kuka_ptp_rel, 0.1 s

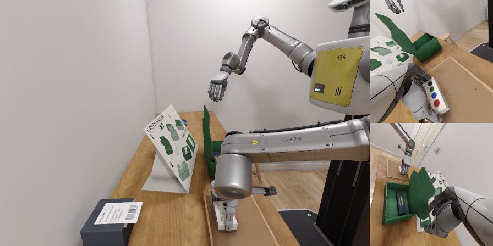R joints -49 146 32 126 41 -8 72, 562 -194 294, 9 0 -100, 70 71 6, 26, tips 15 29 134, 25 72 135, 6 72 135, -11 72 131. L joints 54 61 -67 80 118 -59 -76, 630 334 35, 0 0 -100, -1 100 0, 85, tips 11 -2 135, 25 -103 136, 6 -104 135, -11 -103 131. Torso joints 767. Base. Camera 739 763 468, 1 -95 -31, -100 0 -4

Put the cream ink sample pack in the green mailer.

R: GRIP(26.2)
L: PTP_REL {A1 0.63, A2 1.53, A3 0.31, A4 2.79, A5 -0.14, A6 -0.03, A7 2.09}
L: GRIP(69.6)
